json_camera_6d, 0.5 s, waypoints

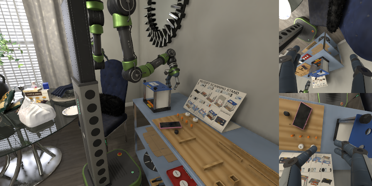R 251 -51 1052, -3 91 42, -52 -37 77, 44, tips 0 -31 146, 12 30 146, -12 30 146. L -396 -352 1535, 31 93 18, 45 -31 84, 126, tips 0 75 145, 12 -74 147, -12 -74 147. Base. Camera 582, -2 -94 -34
{"right": {"position": [0.251, -0.051, 1.052], "rotation": [-0.853, 0.194, -0.484, -0.520, -0.370, 0.770], "gripper": 0.044, "thumb": [0.000, -0.031, 0.146], "index": [0.012, 0.030, 0.146], "middle": [-0.012, 0.030, 0.146]}, "left": {"position": [-0.396, -0.352, 1.535], "rotation": [-0.835, 0.179, 0.520, 0.453, -0.312, 0.835], "gripper": 0.126, "thumb": [0.000, 0.075, 0.145], "index": [0.012, -0.074, 0.147], "middle": [-0.012, -0.074, 0.147]}, "base": [0.000, 0.000, 0.000]}

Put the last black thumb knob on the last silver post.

{"right": {"position": [0.257, 0.121, 0.926], "rotation": [-0.975, 0.090, -0.201, -0.221, -0.399, 0.890], "gripper": 0.044, "thumb": [0.000, -0.031, 0.146], "index": [0.012, 0.030, 0.146], "middle": [-0.012, 0.030, 0.146]}, "left": {"position": [-0.396, -0.352, 1.535], "rotation": [-0.835, 0.179, 0.520, 0.453, -0.312, 0.835], "gripper": 0.126, "thumb": [0.000, 0.075, 0.145], "index": [0.012, -0.074, 0.147], "middle": [-0.012, -0.074, 0.147]}, "base": [0.000, 0.000, 0.000]}
